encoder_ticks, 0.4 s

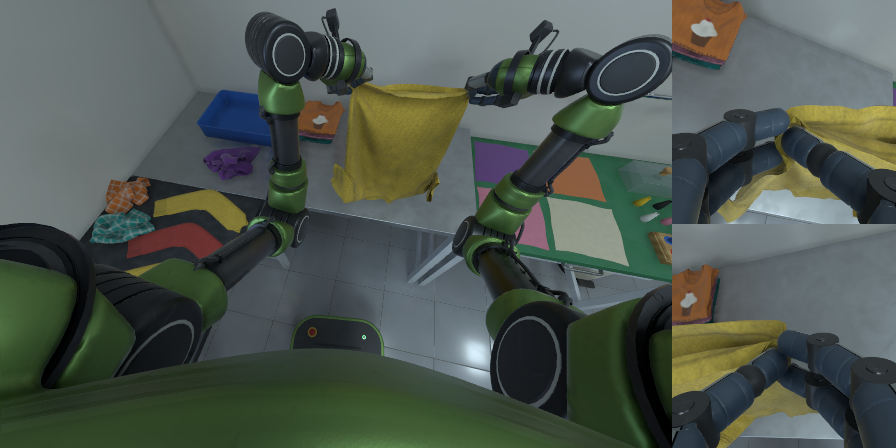R joints 20 42 124 66 -108 119, 619 -261 464, 70 12 -70, -6 -97 -22, 0, tips 0 -6 146, 12 5 148, -12 3 148. L joints -14 42 124 37 -101 124, 627 17 466, 70 -16 -70, 2 -97 24, 0, tips 0 7 143, 12 -6 145, -12 -7 145. Torso joints 598. Base. Head 5 62. Camera 99 4 784, 46 4 -88, 9 -100 0
2273,2522,3462,2802,818,3398,0,0,-6,146,12,5,148,-12,3,148,1886,2522,3461,2470,896,3458,0,0,7,143,12,-6,145,-12,-7,145,598,0,0,2048,2106,2754

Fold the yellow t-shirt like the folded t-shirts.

2260,2457,3430,2725,878,3313,0,0,13,136,12,-11,140,-12,-14,139,1917,2490,3368,2527,972,3350,0,0,-4,138,12,1,141,-12,2,141,598,0,0,2048,2106,2754
